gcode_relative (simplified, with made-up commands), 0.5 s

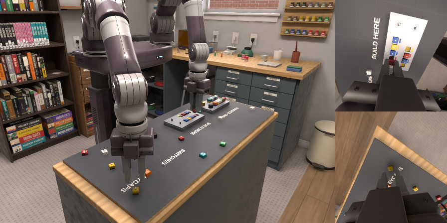R 543 -444 903, 1 0 -100, -73 -68 0, 24. L 413 2 912, 1 -1 -100, -100 -1 -1, 14. Base. Camera 917 -755 1283, -60 69 -40, 75 66 1

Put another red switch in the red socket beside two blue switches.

T1 G91 G1 X1.7 Y-1.4 Z-22.9 A0.1 B0.1 C2.0 S24.4
T2 G91 G1 X-0.3 Y-0.9 Z-14.4 A0.0 B0.0 C0.0 S0.4
